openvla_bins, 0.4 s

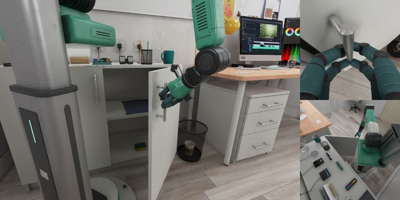R 63 8 581, -44 46 77, 81 -17 56, 0, tips 19 -3 146, 18 6 145, -18 7 145, -18 -9 145. Camera 852, 1 -96 -30

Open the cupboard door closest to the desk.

190 133 113 119 128 122 0 128 128 128 128 128 128 128 128 128 128 128 128
